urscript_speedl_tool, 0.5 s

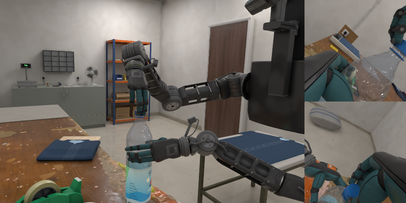R -36 145 746, 0 100 1, 16 1 -99, 24, tips 15 26 124, 25 64 125, 6 66 125, -10 43 56. L -35 271 746, -78 21 58, 60 0 80, 86, tips 15 0 124, 21 -104 125, 4 -98 125, -12 -101 122. Camera 479, 0 15 99, 100 -2 0

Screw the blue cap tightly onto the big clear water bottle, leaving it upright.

speedl(in_tool([-0.001, 0.000, 0.001, 0.00, 0.01, 2.00]), a=5) # right
rq_move(230) # right
set_thumb([0.000, 0.000, 0.000]) # right
set_index([0.000, 0.000, 0.000]) # right
set_middle([0.000, 0.000, 0.000]) # right
set_ring([0.000, 0.000, 0.000]) # right
speedl(in_tool([0.000, 0.000, 0.000, 0.00, 0.00, 0.00]), a=5) # left
rq_move(65) # left
set_thumb([0.000, 0.000, 0.000]) # left
set_index([0.000, 0.000, 0.000]) # left
set_middle([0.000, 0.000, 0.000]) # left
set_ring([0.000, 0.000, 0.000]) # left
